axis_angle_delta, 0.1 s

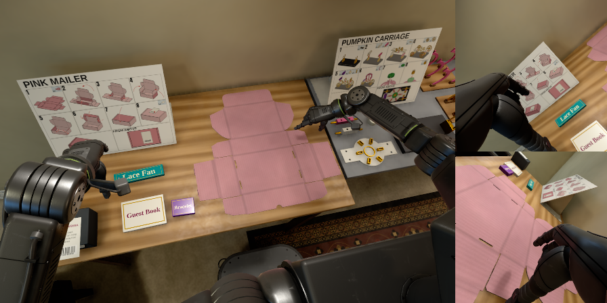R 554 -180 81, 2 14 -99, 15 98 14, 60, tips 13 -10 103, 13 88 104, 5 36 63, -9 34 56, -18 32 50. L 368 434 413, 1 0 -100, -100 -1 -1, 60, tips 13 10 103, 13 -87 104, 6 -37 63, -9 -33 55, -18 -33 50. Base. Camera 133 269 925, 41 -14 -90, -20 -98 6

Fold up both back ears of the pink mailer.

right position: 0.0 0.0 0.0; gripper: 4.5; thumb: 0.0 1.0 -0.1; index: 0.0 -1.5 -0.8; middle: 0.0 0.0 0.0; ring: 0.0 0.0 0.1; little: 0.0 0.0 0.0
left position: 1.2 0.0 -5.5; rotation: -0.80 0.07 -0.60 9.4; gripper: 4.7; thumb: 0.0 -1.0 -0.1; index: 0.0 1.1 -0.5; middle: 0.0 0.0 0.0; ring: 0.0 0.0 0.1; little: 0.0 0.0 0.0
base: 0.0 0.0 0.0
